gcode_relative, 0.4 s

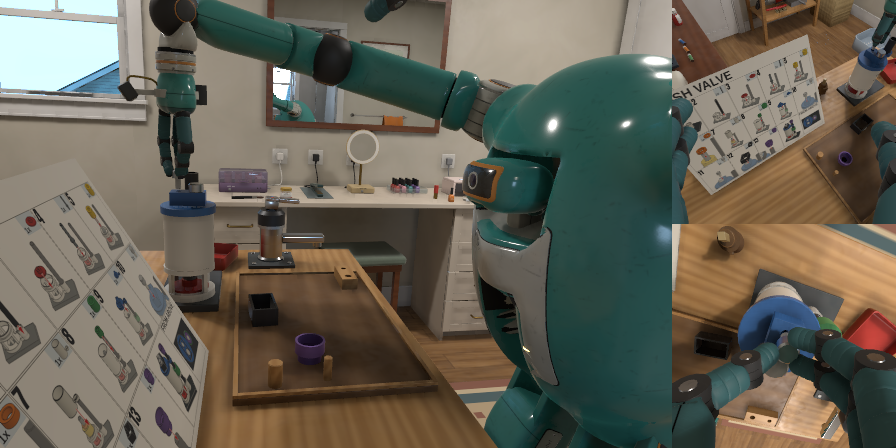R 602 -209 232, 1 -4 -100, 38 -92 4, 6, tips 0 -12 144, 12 11 146, -12 11 146. L 425 231 425, 70 -45 -56, -57 -82 -4, 126, tips 0 75 145, 12 -74 147, -12 -74 147. Base. Camera 495 589 333, -19 -95 -23, -98 18 5

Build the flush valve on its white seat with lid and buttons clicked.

T1 G91 G1 X0.0 Y-0.3 Z-8.6 A0.0 B0.0 C0.0 S0.0
